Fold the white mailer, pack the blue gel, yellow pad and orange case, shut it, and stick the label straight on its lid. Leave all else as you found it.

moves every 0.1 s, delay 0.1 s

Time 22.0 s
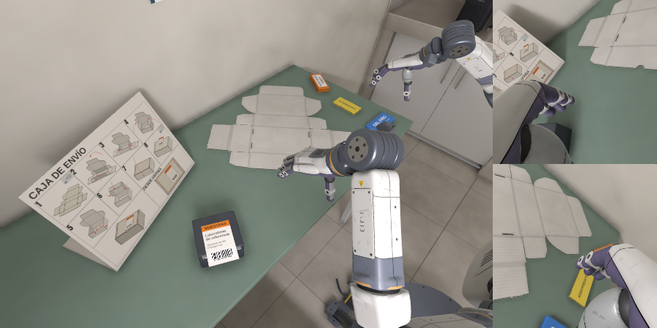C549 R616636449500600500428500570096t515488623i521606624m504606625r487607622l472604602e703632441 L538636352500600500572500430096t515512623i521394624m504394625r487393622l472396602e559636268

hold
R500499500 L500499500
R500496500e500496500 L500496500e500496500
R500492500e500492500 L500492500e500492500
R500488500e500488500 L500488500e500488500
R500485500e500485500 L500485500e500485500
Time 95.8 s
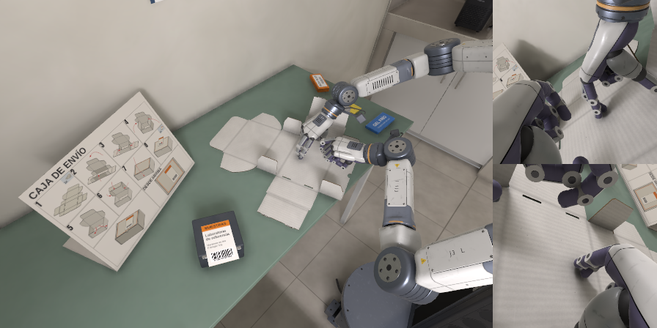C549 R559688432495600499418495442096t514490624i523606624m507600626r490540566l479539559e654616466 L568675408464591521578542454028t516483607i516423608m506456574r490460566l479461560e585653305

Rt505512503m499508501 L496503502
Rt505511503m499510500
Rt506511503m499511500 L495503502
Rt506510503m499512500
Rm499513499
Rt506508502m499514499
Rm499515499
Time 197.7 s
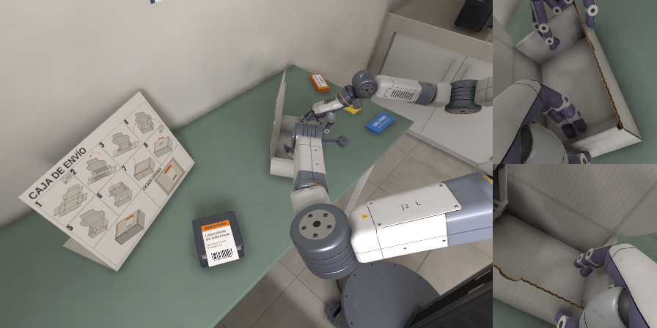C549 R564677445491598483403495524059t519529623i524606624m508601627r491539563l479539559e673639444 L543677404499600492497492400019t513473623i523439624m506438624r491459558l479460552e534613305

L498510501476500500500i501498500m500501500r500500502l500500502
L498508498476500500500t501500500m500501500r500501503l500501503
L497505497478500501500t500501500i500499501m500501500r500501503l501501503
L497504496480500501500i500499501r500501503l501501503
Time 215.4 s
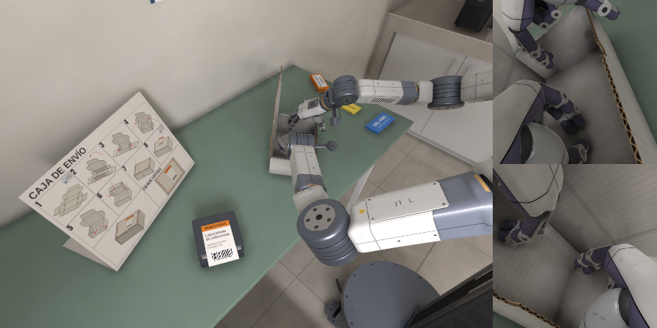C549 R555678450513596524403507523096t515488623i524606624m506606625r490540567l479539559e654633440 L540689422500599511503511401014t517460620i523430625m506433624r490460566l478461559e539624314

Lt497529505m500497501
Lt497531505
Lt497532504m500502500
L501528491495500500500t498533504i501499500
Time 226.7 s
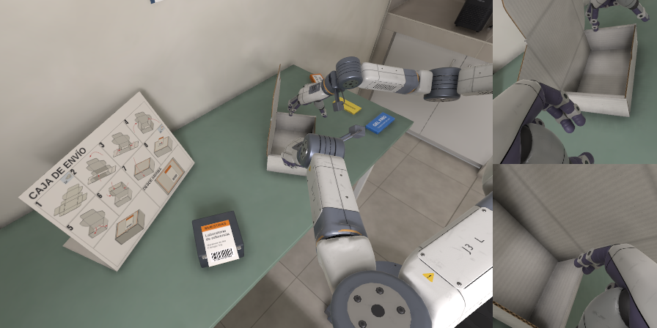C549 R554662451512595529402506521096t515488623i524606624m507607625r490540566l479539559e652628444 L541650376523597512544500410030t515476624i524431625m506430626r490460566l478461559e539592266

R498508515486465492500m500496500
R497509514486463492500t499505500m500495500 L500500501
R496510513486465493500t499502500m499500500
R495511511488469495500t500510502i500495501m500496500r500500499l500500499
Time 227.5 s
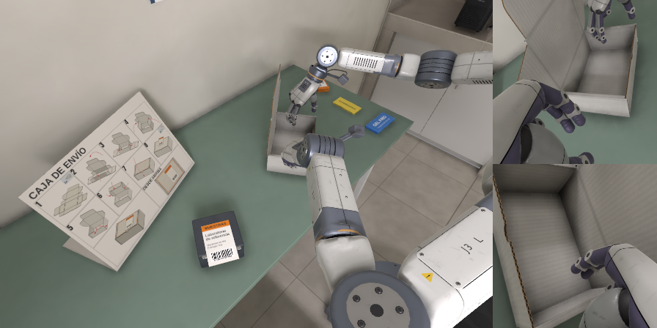C549 R552670458514598510417517447081t515500625i524596626m506597625r490540566l479539559e640615444 L541650376523597512544500410030t515476624i524431625m506430626r490460566l478461559e539592266

R500526501i500505499m500504500r500500502
R500521501
R501518502
R503520503
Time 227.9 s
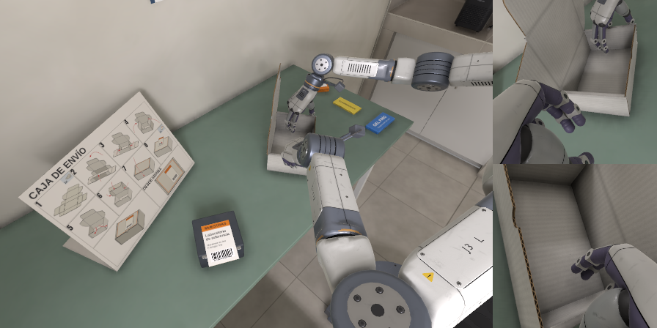C549 R551679458514599510419517444084t515498625i524597625m506597625r490540565l479539560e637615440 L541649376523597512544500410030t515476624i524431625m506430626r490460566l478461559e539592266

R503521504
R503522503
R504520502t504505502r499500504
Rt505507502
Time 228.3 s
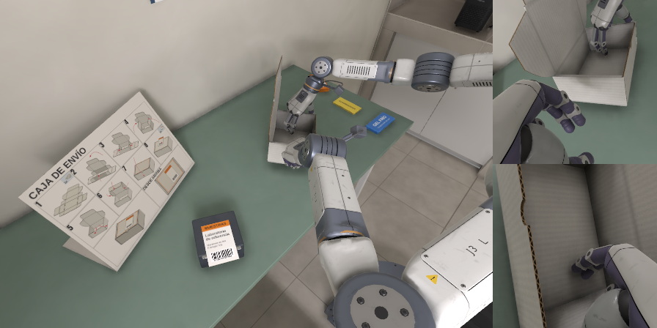C549 R551681459513599511419517444091t511491623i524597625m506597625r491540562l479539560e635614439 L542649376523597512544500410030t515476624i524431625m506430626r490460566l478461559e539592266

Rt507510503r499500505
Rt509512503
Rt510514503r500500506
Rt511515504l501501500
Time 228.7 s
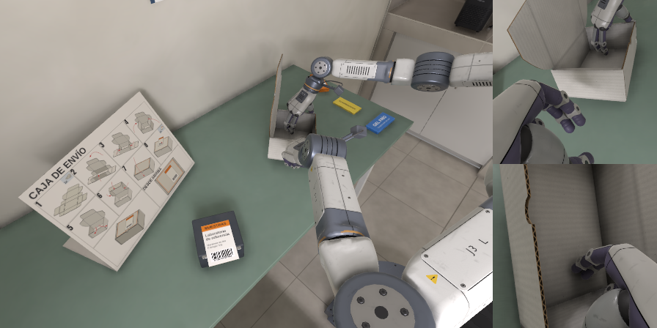C549 R551682460513598512419518444093t510489622i524597625m506597625r490540562l478539559e634614438 L542649376523597512544500410030t515476624i524431625m506430626r490460566l478461559e539592266

Rt511514503r500501507
Rt509514503
Rt510516503r500501508
Rt510516503l500499500 L496502503
Rt510516503r499501508 L495502504
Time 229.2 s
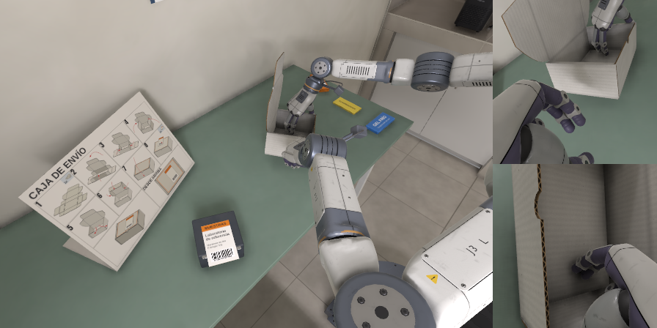C549 R551682460513598512419518444090t513492623i523597625m506597625r490540563l479540560e634614438 L542649376523597512544500410030t515476624i524431625m506430626r490460566l478461559e539592266

Rt511517503r499501508
Rr499500509
Rt511518503 L497502502
Rt512518503
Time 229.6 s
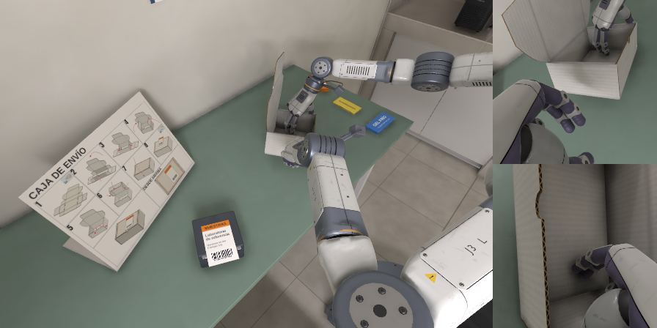C549 R552682460513598512420518443089t513494623i523598625m506597625r490540564l479539560e634614438 L542649377523597512544500410030t515476624i524431625m506430626r490460566l478461559e539592267

Rt512518503r499501509
R501516497t512519503
R501515495t513519503
R501514494e503504500
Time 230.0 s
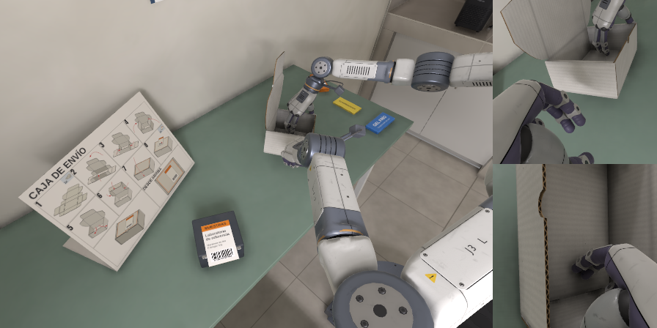C549 R551682460513598512420517443088t514494624i523597625m506597625r490540566l479539560e634614438 L541649377523597512544500410030t515476624i524431625m506430626r490460566l478461559e539593267

R500513492t512520503i501500500
R500511492r500499503
R500510492
R500508493t506516502r501498501
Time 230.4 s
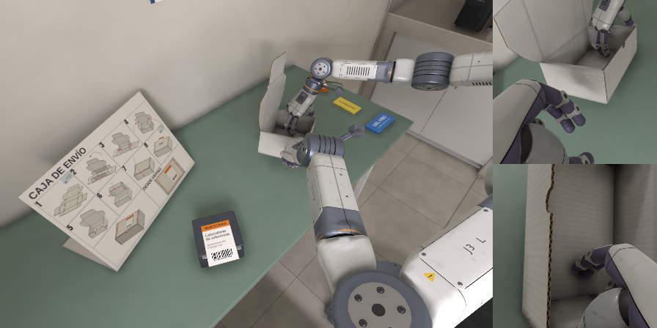C549 R551682457514598511420518443084t520498625i524597625m506597625r489541571l479539560e635614439 L541650377523597512544500410030t515476624i524431625m506430626r490460566l478461559e539592267

R500507494t503513502
R501506495t500509501r501498500
R501505496t498506501r501498499
Rt496504500
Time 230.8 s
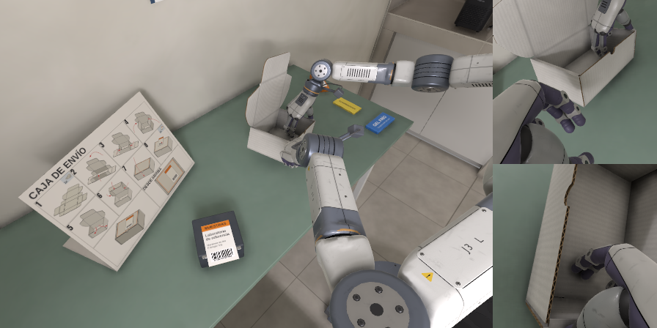C549 R551682455514598511419518444077t523505626i524597625m506597625r490540572l479539560e636616439 L541650377523597512544500410030t515476624i524431625m506430626r490460566l478461559e539592267

Rt496500500r500499499
R500501500t495494499r500500498
Rt496489498r499501496
Rt497490498r499502496
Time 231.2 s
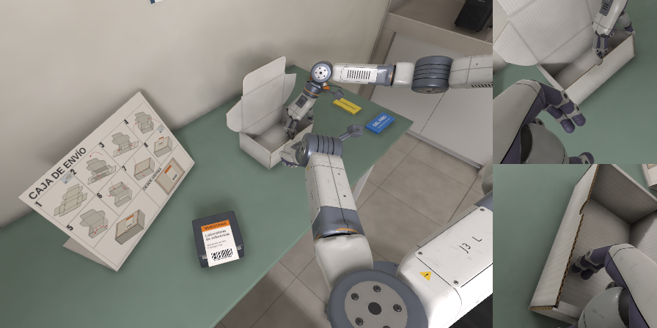C549 R551683454515598510419518444074t519508627i524597625m506597625r491538570l479539560e637617439 L541650377523597512544500410030t515476624i524431625m506430626r490460566l478461559e539592267

Rr500501499
Rr500501499
hold
R500501501 L502500499
hold
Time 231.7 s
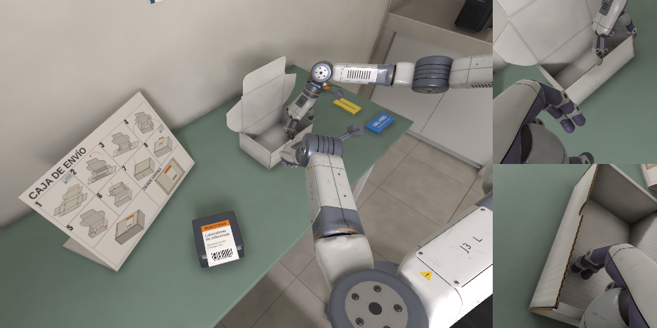C549 R551683454515598510419518445085t516497625i524597625m506597625r490540566l479539560e637617439 L541650377523597512544500410030t515476624i524431625m506430626r490460566l478461559e539592267

hold
hold
R499482500 L488504518500513503500t500503500i500498500m500498500
R500463500 L475507537500527507500i499497500
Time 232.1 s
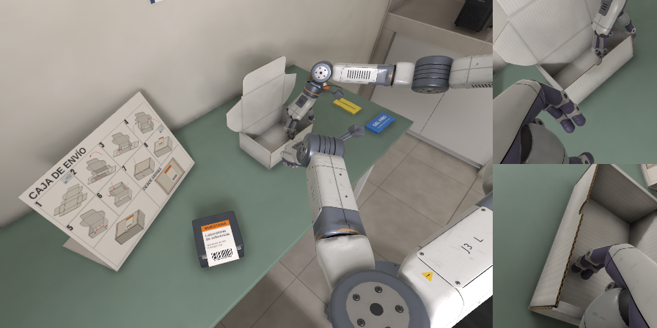C549 R551683454515598510419518445085t516497625i524597625m506597625r490540566l479539560e637617439 L541650377523597512544500410030t515476624i524431625m506430626r490460566l478461559e539592267

R499450501 L467509551501536509500
R500452502 L466509552501537509500i500499500
R500451501 L467509551502537509500
R501453500 L468508549502537509500
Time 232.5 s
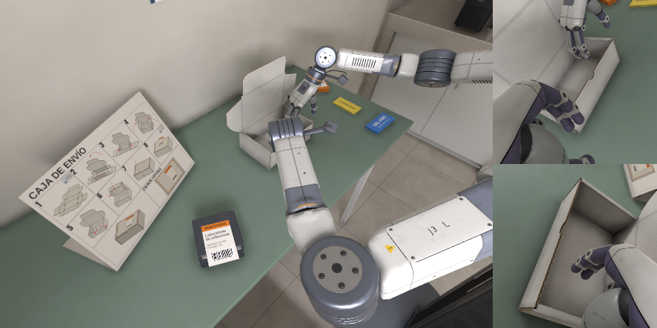C549 R551667455514598510419518445085t516497625i524597625m506597625r490540566l479539560e640614444 L530653392517598504505503400035t515478624i523428625m506428626r490460566l478461559e533602285

R501468499 L468509548502537509500
R501487500 L468509547502535509500
L471512543502532508500
L476515536501527507500
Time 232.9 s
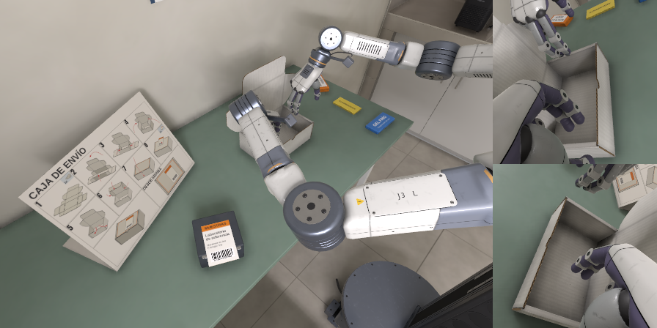C549 R551654454515598510419518445085t516497625i524597625m506597625r490540566l479539560e640610447 L517656411507600500457503410035t515478624i524428625m506428626r490460566l478461559e531608316

L484522523501518506500
L491528510500509504500
L496524501500503502500
L498512499
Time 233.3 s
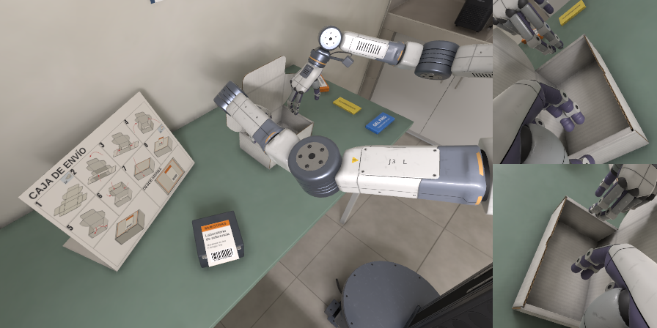C549 R551654455515598510419518445085t516497625i524597625m506597625r490540566l479539560e640610447 L510664421501600500434500425035t515478624i524428625m506428626r490460566l478461559e536607339

hold
hold
hold
R520501505499510502500e529512516 L500509500t500495500i500505500m500506499
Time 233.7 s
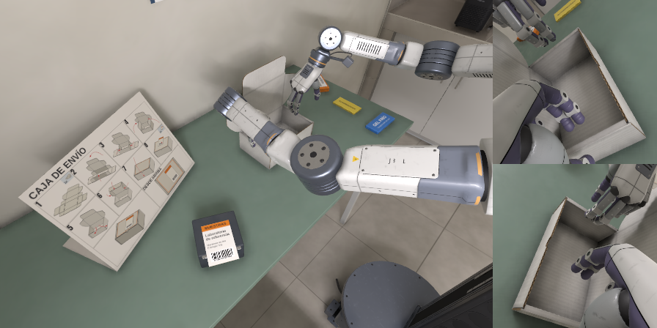C549 R551654454515598510419518445085t516497625i524597625m506597625r490540566l479539560e640610447 L510667421500600500434500425035t515478624i524428625m506428626r490460566l478461559e537607340

R541502509498521503500 L500518500
R559503513497528504500 L501525501t500495500i500505500m500505500
R562501513497529505500 L502523502t500496500i500505500m500504500
R563501513497530505500 L501517501t500496500i500505500m500504500
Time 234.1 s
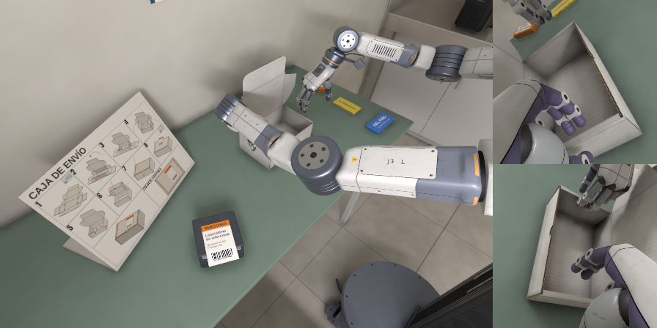C549 R563655457513599505408514463085t516497625i524597625m506597625r490540566l479539560e658617455 L509672421500600500434500425025t515474624i524433625m506434625r490460566l478461559e539609342

R561502512497530505500 Lt500496500i500505500m500505500
R561502512497530504500 L499502499t500496500i500505500m500505500
R561502512497529504500 Lt500496500i500505500m500505500
R562502512497530504500 Lt500496500i500505500m500505500
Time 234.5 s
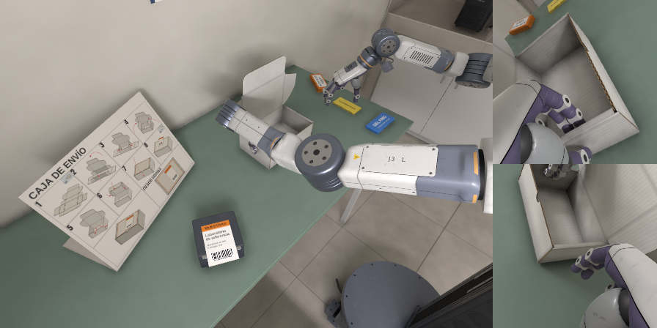C549 R587656462506600497400506502085t516497625i524597625m506597625r490540566l479539560e688625459 L510677421500600500434500425014t515469624i524439625m506439625r490460566l478461559e540610345

R562502512497530505500 Lt500496500i500505500m500505500
R561502512497530505500 Lt500498500i500505500m500503500
R561503512497530504500 Lt500501500i500506500m500500499
R557507511497528504500 Lt501488496i498505498m499506497r500500499
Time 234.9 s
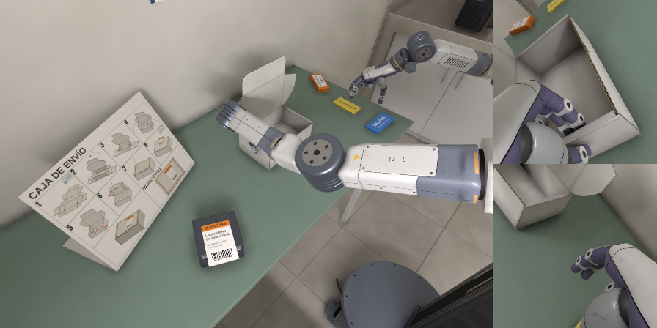C549 R611656468497600493409501541085t516497625i524597625m506597625r490540566l479539560e715624455 L510676421500600500434500425007t515467625i524445626m506443626r490460566l478461559e540611345

R550512510498524503500 Lt503474490i497510495m499512494r500500497l501500498
R538521508498518502500 L504501497500497500500t505462481i496516491m499517491e493502484
R525529505498512502500 L510500492500495500500m499517491r500500497l501499497
R512538502499507501500 L515501487500493500500i494516492r500500497
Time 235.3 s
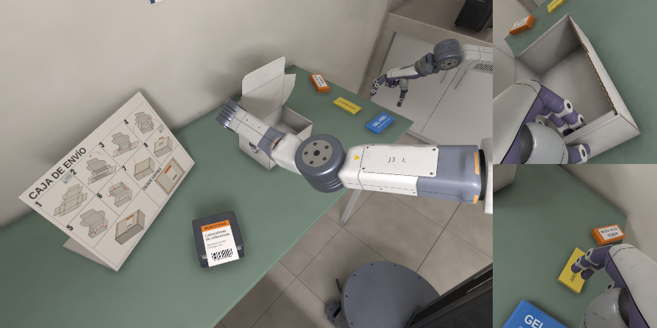C549 R630660472490599492427498569085t516497625i524597625m506597625r490540566l479539560e736617449 L510676421500600500435500424003t515465624i525447625m505445625r490460564l479461558e540611343

R504544500 L516500486500492500500r500500497l501499498
R500534499 L516500487500492500500i494516492r500500497l500500498
R500517500 L516500487500492500500i500518492m500517490l500500498
R500503501 L517500488500492499500r500499497l500500498
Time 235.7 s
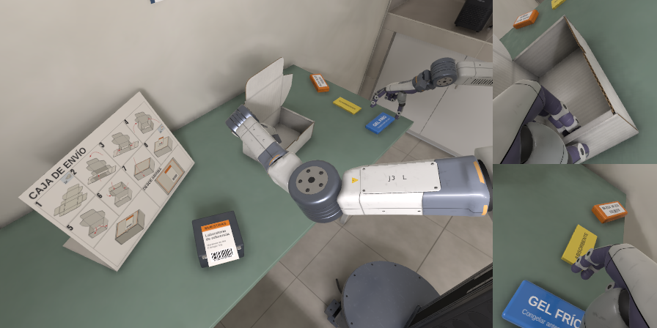C549 R633674472489599491432499573085t516497625i524597625m506597625r490540566l479539560e738621445 L515677417499600500441500419003t514464624i518446625m505445625r490460561l479460555e536614328

L517500487500492499500
L517500488500492500500t503464482i493516492m500516491r500499498l500499498
L516500488500493500500
L516500488500493500500
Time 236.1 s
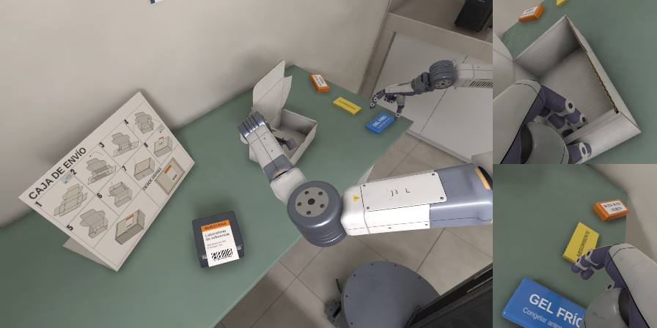C549 R633676472489599492432498573085t516497625i524597625m506597625r490540566l479539560e738622444 L523677411500600500452500412003t516464624i524446625m505446625r490459558l478459552e535615316

L517500488500492500500i503518492r500499499l500499499
L517500489500492500500
L517500489500492499500t502464482i503519491m499514492r500499499
L517500489500492499500
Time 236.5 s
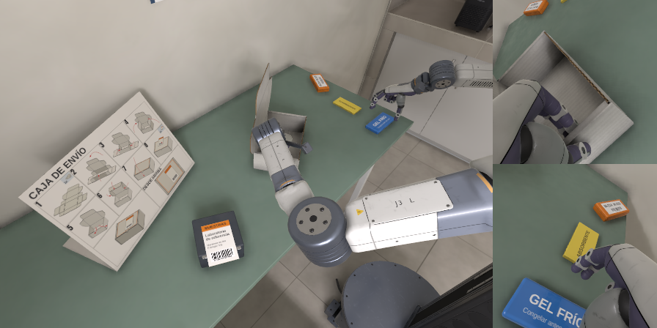C549 R633676472489599491432498573085t516497625i524597625m506597625r490540566l479539560e738622444 L529677407499600500461500408003t516464624i516446625m506447624r490458556l478458551e535615308

L517500489500493500500
L512500493500495500500t499465482i498518492r499499500e499495488
L506500496
hold
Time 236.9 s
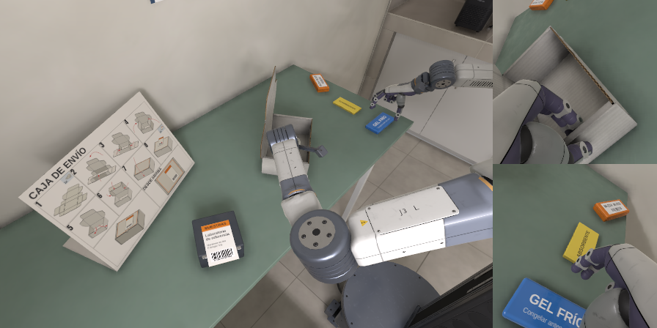C549 R633676472489599492432498573085t516497625i524597625m506597625r490540566l479539560e738622444 L535677404500600500469500405003t518464624i522445625m508447624r490458556l478458551e535614301

Lt498464481i495516492m496515491
hold
R500506500t499504500i500495500m500495500 Lt498478491i498510496m497510495
R500520500 Lt501496499i503503499m500502499
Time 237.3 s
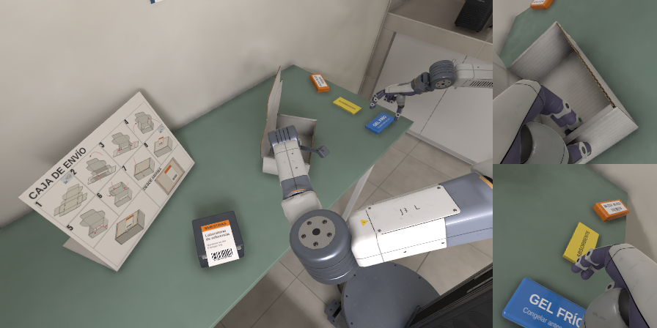C549 R633676472489599492432498573085t516497625i524597625m506597625r490540566l479539560e738622444 L536677403500600500470500404003t516464624i520445625m508446625r490457556l478458551e534614301

R500532500t500504500i500495500m500495500 Lt502502500i504499500m502499500
R500533500t500504500i500495500m500495500 Lt501504500i502496500m501497500
R500523501t500504500i500495500m500495500 L500492500t500507500i501491500m501491500r500501501l500501501
R500512500t500504500i500495500m500495500 L500470500t498519499i501480499m502477499r500500503l500500503
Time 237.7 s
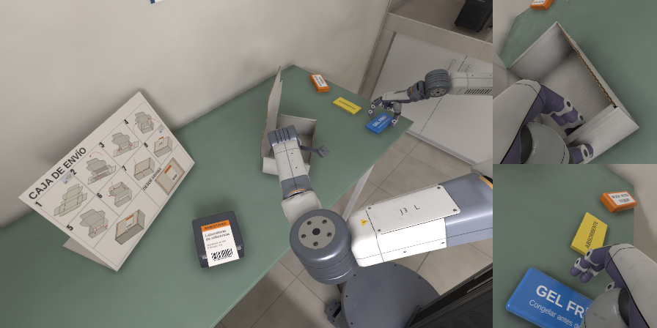C549 R633686472489599491432499573073t515502625i524590625m506591625r490540566l479539560e736626442 L536677403500600500470500405008t518467624i525443625m509444625r490457556l478458551e534614301

Rt500504500i500495500m500495500 L500453497501498498500t498518500i499480500m499479500r500501504l500501504
Ri500495500m500495500 L502453492503493495500t498511500r500502507l501502506
Rt500504500i500495500m500495500 L505468483505488489500m497496500
Ri500495500m500495500 L508481474508481482500m498499500r500501505l501500502
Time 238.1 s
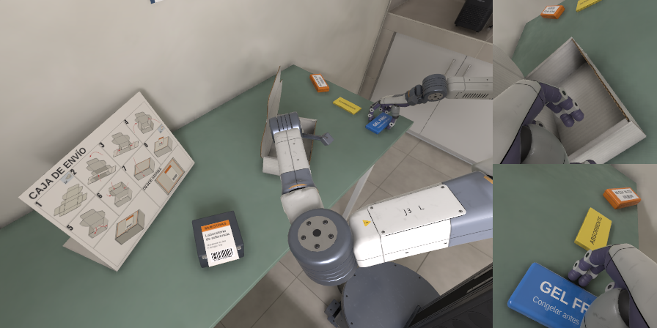C549 R633688473488599492432498573063t515507625i524584625m506585625r490540566l479539560e736627441 L536663402503600502474502404048t516485624i524422625m508422625r490459561l478460555e533609297

Rt500504500i500495500m500495500 L510490467511476476500r500500502l500500502
Rt500504500i500495500m500495500 L512497464512474475500m500500501
Rt500499500i499500500m500495500 L512500464512474474500r500500501
Ri500501500m500495500 L511501465512474474500l501501501
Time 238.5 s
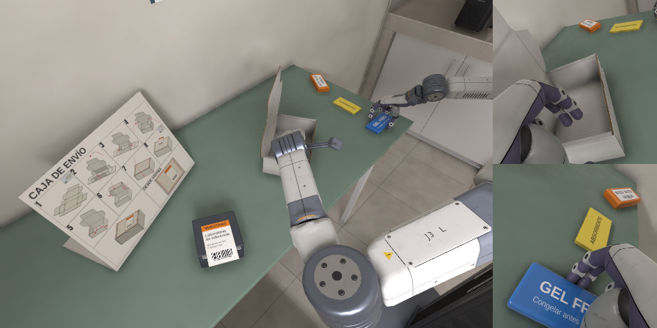C549 R633688472489599492432498573056t515509625i524579625m506580625r490540566l479539560e736627441 L541657391527594519505519402050t515486624i524421625m506421625r490460565l478460559e537605278

Rt500505500i500498500m500499500 L509501467512475475500
Rt501512499i500494499m500498499r500500497l500501498 L505501474509480480500
Rt501517499i499492499m500495499l501500497 L501501482506485485500
Rr500500497l501500497 L500500488505488488500
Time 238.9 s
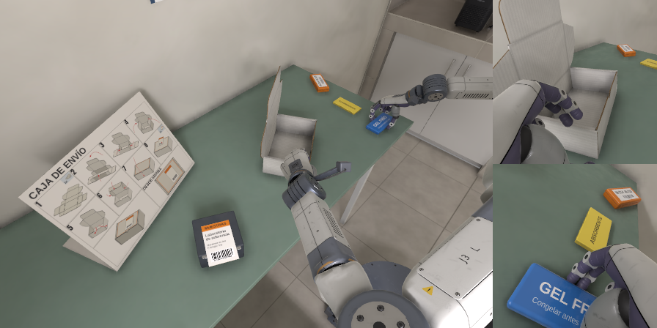C549 R633688472489599492432498573054t515509625i524579625m506579625r490540565l479539559e736627441 L546657380544578545543526413050t515486624i524421625m507421626r490460566l479461560e544597261

Rt501515498i499491499m500492498r500500497l501501497 L500500488505489489500
R500497501r500500497l501500497 L500500487505489489500
R500492500m500493499r500500497l500500498 L498499486506488488500
R500486500t500516499r500500497l500500498 L496498486506486487500
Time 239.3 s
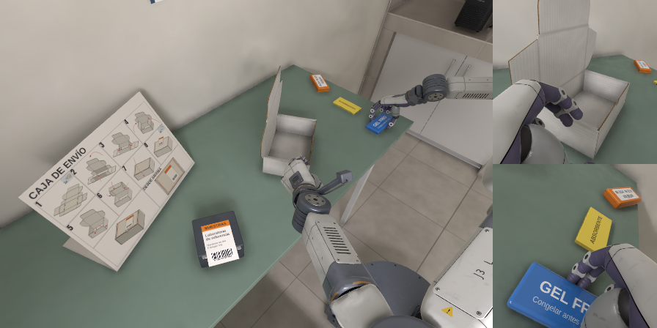C549 R633688472489599491432499573053t515510624i524578625m507579625r490540561l479540555e736627441 L545656375547568557559524423050t515486624i524421625m507421626r490460566l479461560e550599255

R499481500 L493497485507485486500
R499468500r500501498l500501498 L487495484508483483500
R500460501 L481493482509479480500e542527481
R500469501 L477491481510476477500e544527483
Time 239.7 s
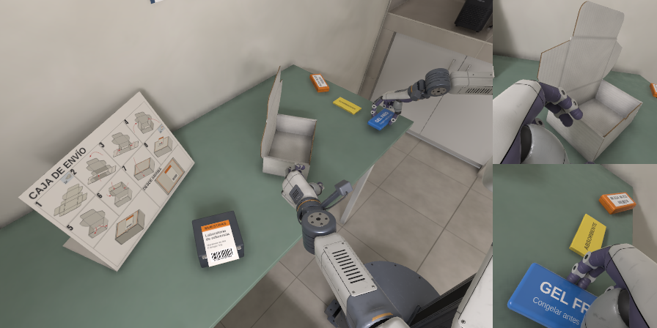C549 R633681472489599491432499573053t514510624i524578625m507579625r490540558l479540553e737624443 L543654370545553572577517438050t515486624i524421625m507421626r490460566l479461560e562607247

R500487500t502516498r499501499l500501499 L478491482510477478500
L485494489507485486500
L494497496503494494500
Rr500501499 L499500500501499499500
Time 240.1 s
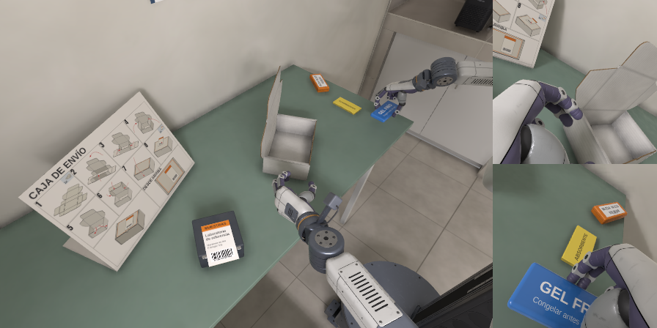C549 R633673472489599492432498573053t515510624i524578625m507579625r490542557l478541551e738621445 L535650364534532588593501464050t515486624i524421625m507421626r490460566l479461560e575614242

hold
hold
hold
hold
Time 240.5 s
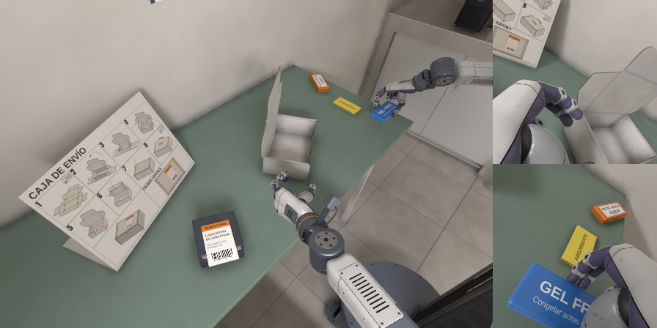C549 R633674473489599491432499573053t515510624i524578625m507579625r490542556l478541551e738621445 L534650364534531589594500465050t515486624i524421625m507421626r490460566l479461560e576615242

L500500501
L501499501
hold
hold
